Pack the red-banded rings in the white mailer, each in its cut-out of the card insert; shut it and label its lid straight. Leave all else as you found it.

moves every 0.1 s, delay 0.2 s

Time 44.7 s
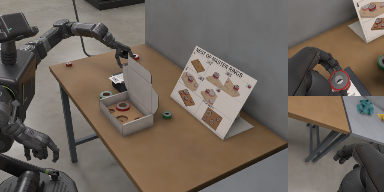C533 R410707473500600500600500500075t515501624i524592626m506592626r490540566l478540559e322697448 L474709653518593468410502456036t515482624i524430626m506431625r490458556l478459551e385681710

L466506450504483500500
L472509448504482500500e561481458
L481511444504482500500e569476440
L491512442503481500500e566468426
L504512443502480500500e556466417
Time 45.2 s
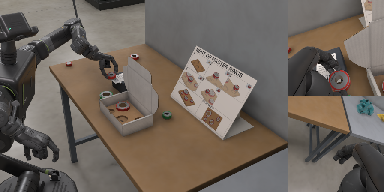C533 R410707473500600500600500500075t515501624i524592626m506592626r490540566l478540559e322697448 L457712629528594482428508431036t515482624i524430626m506431625r490458556l478459551e403675700

L516510446500480499500e540465417
L524509449499480499500e527470420
L530506452497480499500e521485428
L535505455496481499500e517503437
L538504457496483499500e514512441
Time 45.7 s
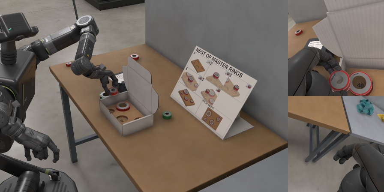C533 R410707472499600500600501500075t515501624i524592626m506592626r490540566l478540559e322697448 L463718601534594494457510410036t515482624i524430626m506431625r490458556l478459551e428659660

L539502460496484499500
L538501463496486499500
L534499468496488499500e504523453
L529498474497490499500e503530459
L520499483498493500500e501525468
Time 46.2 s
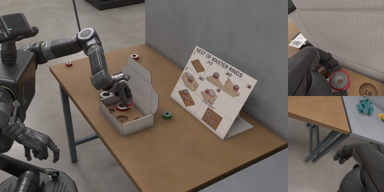C533 R410708472499600500600501500075t515501624i524592626m506592626r490540566l478540559e322697448 L483720580536593498485504401036t515482624i524430626m506431625r490458556l478459551e434663630

L512500491498496500500e499513480
L506498496
hold
L499498501500500499500t501476495i499513497r499499499l500499499
hold
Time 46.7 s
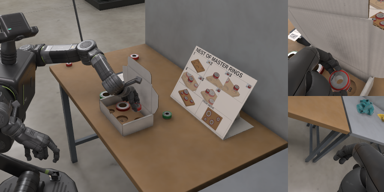C533 R410707473499600500600501500075t515501624i524592626m506592626r490540566l478540559e322697448 L491720573535594499495501400036t515482624i524430626m506431625r490458556l478459551e434673616

hold
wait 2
L499498502
hold
L499498502
hold
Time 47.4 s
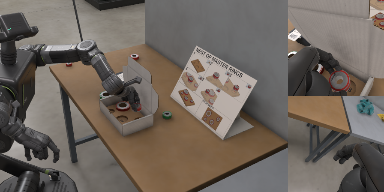C533 R410708472499600500600501500075t515501624i524592626m506592626r490540566l478540559e322697448 L491720573536593499495501400036t514482624i524430626m506431625r489457555l478458550e434673616

hold
L503510504499500498500
L506522507498500496500
L506531507499500496500e505526507
L503529504e503525503
L500524501e500518501
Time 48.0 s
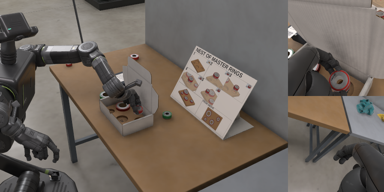C533 R410708472499600500600501500075t515501624i524592626m506592626r490540566l478540559e322697448 L493726575539592498495500400036t514482624i524430626m506431625r489457555l478458550e435675618

L499514500t503476494e499509499
L498506501e499504500
L498501501
hold
hold
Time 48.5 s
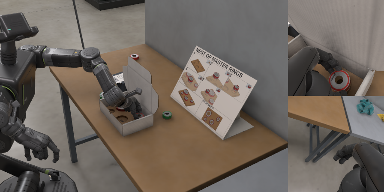C533 R410708472499600500600501500075t515501624i524592626m506592626r490540566l478540559e322697448 L493736575540592498495500400036t514482624i524430626m506431625r489457555l478458550e436684618

hold
L499499500499500500500
L499500500
L499501501
L499502501
L499504501e500510500
L499504500e499512501
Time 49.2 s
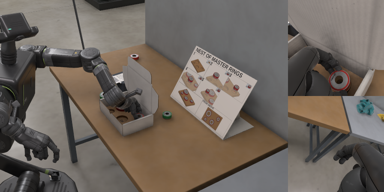C533 R410708472499600500600501500075t515501624i524592626m506592626r490540566l478540559e322697448 L493736575540592498495500400036t515482624i524430626m506431625r489457555l478458550e436684618

L499502501
hold
hold
Lt502487498i499506498m500505498
Lt500499500i499500500m499500500
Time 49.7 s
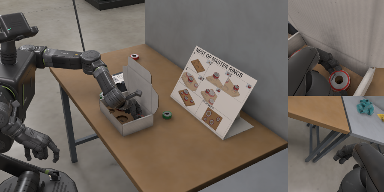C533 R410707472500600500600500500075t515501624i524592626m506592626r490540566l478540559e322697448 L493738575540592498495500400036t515482624i524430626m506431625r489457555l478458550e436687619

Lt500501500i500499500m500499500
L499500501t500501500i500498500m500498500
Lt500501500i500498500m500497501
Lt500502500i500497500m500496501
Lt500504500i500492500m500490501r500501504l501501503
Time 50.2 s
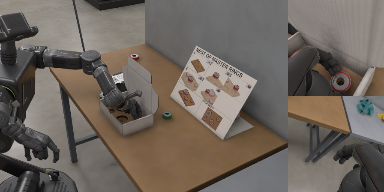C533 R410708472499600500600501500075t515501624i524592626m506592626r490540566l478540559e322697448 L493738575540592498495500400039t515484624i524429626m506430624r489457555l478458550e436687618

Lt500501500i500493500m500488501l500501503
Lm500487502r500502507l501502506
Li500499500m499490502r500501504l500501503
L500494501m499492502r500500502
L500484501r500500502l501501503
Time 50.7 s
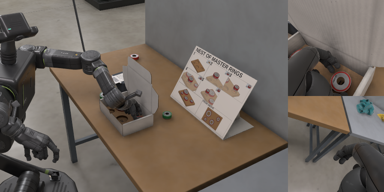C533 R410708472500600500600500500075t515501624i524592626m506592626r490540566l478540559e322697448 L493738575540592498495500400050t515486625i524421626m507422624r490459561l478460555e436687619

L499470500m500499500
R499498501 L495458499m500504499
L488456501500501500500m501506499r500500502l500500502e499473504
L481461507500502501500e498465514
L473473517501503501500r500500502e498465526
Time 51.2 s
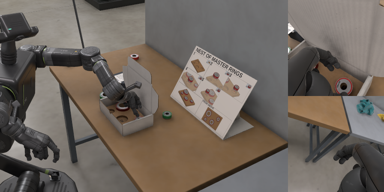C533 R410707473499600500600501500075t515501624i524592626m506592626r490540566l478540559e322697448 L492725574540592498495500400051t515486625i524421626m506418625r490459564l479461558e436682619

L464485528501505502500m500501500e497467538
L459493537502506503500e494468545
L459494543502506503500e489464545
Re500501501 L462496546502506504500e483461544
L467496548502506504500e477459544
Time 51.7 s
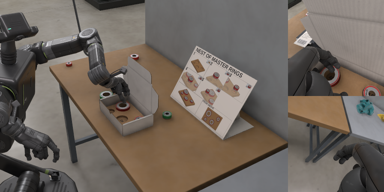C533 R410707473499600500600501500075t515501624i524592626m506592626r490540566l478540559e322697448 L476715586538593496486501401050t515486625i524421626m507421625r490459566l478461560e435665634

L472496551502506505500e472460541
Re500502500 L477496554502507505500e469466544
L482498556503507505500e471482550
L487499556502508504500e472498554
L492499558502508504500e469505556
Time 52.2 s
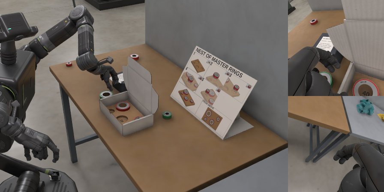C533 R410707473500600500600500500075t515501624i524592626m506592626r490540566l478540559e322697448 L461713611532595495474504403050t515486625i524421626m506421625r490459566l478461560e423646658

L495498557502508504500
L499498557503508504500
L502499557503509503500
L505499557502509503500
L507500558502509503500
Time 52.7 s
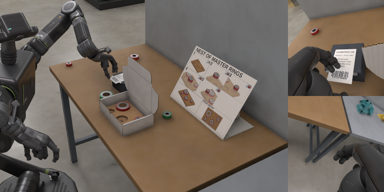C533 R410707473500600500600500500075t515501624i524592626m506592626r490540566l478540559e323698448 L458713641524597495460505409050t515486625i524421626m506421625r490459566l478461560e406648686

L510500557502510503500
L512501556503510503500e466536529
L513502556503510503500e468532523
L514502557503510503500
L515501556502511503500
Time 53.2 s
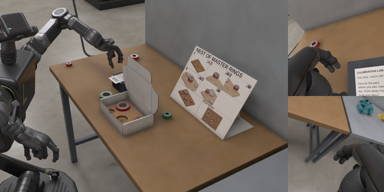C533 R410707473500600500600500500075t515501624i524592626m506592626r490540566l478540559e322698448 L463713669518598494444505417050t515486625i524421626m506421625r490459566l478461560e386664707

L515502555502511503500
L516503554503511502500
L517503554503511502500
L518504554503510503500
L518504554502510503500
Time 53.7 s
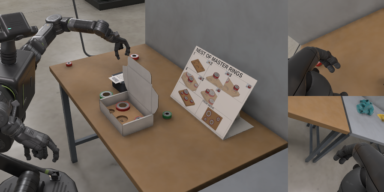C533 R410707473500600500600500500075t515501624i524592626m506592626r490540566l478540559e322697448 L470715698511599495429505430050t515486625i524421626m506421625r490459566l478461560e374675713

L518505553502510502500
L518506553503509502500
L518506552503508502500
L518507552503507503500
L516507547502506502500
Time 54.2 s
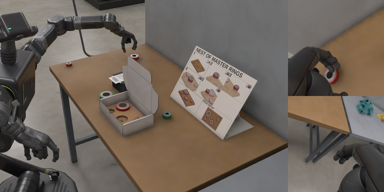C533 R410707473500600500600500500075t515501624i524592626m506592626r490540566l478540559e322697448 L479718727505600498418503443050t515486625i524421626m506421625r490459566l478461560e376676713

L514507538502504502500
L511504526502503501500
L507502514e517498494
L504500506e507497496
hold
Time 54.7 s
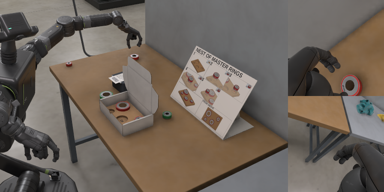C533 R410707473500600500600500500075t515501624i524592626m506592626r490540566l478540559e322697448 L485722747501600500413501450050t515486625i524421626m506421625r490459566l478461560e389675708

hold
hold
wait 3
L501499499
L501499498
hold
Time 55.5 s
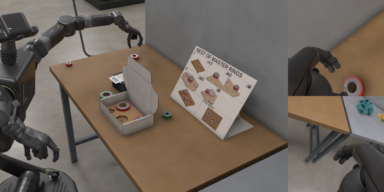C533 R410707473500600500600500500075t515501624i524592626m506592626r490540566l478540559e323698448 L486722748501600501413502450050t515486625i524421626m506421625r490459566l478461560e391675707

hold
hold
Lt500505500i500494500m500494500
Lt500511500i500489500m500488500
Lt500511500i500489500m500488500
hold
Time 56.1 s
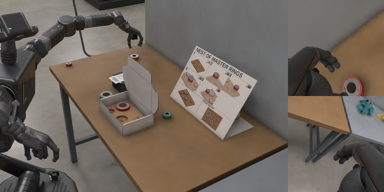C533 R410707473500600500600500500075t515501624i524592626m506592626r490540566l478540559e323698448 L486722748501600501413502450054t515488625i524418626m507419625r490459566l478461560e391675707

hold
hold
L499509501
L498527503
L497538503
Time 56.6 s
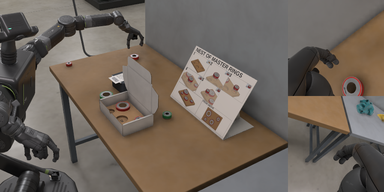C533 R410707473500600500600500500075t515501624i524592626m506592626r490540566l478540559e323698448 L486722748502600501413502450073t515497625i524409626m507409625r490459566l478461560e391675707

L498536502
L499526501
L499519500
L500512500
L500506499
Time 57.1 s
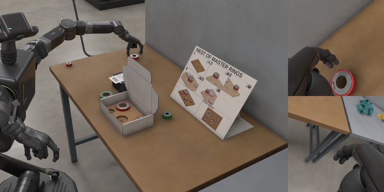C533 R410707473500600500600500500075t515501624i524592626m506592626r490540566l478540559e322698448 L485738749501600501413501450073t515497625i524409626m507409625r490459566l478461560e391680708

hold
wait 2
Lt500498500i500502500m500503500
Lt500496500i500504500m500505500
Lt500496500m500505500
Lt500496500i500504500m500505500
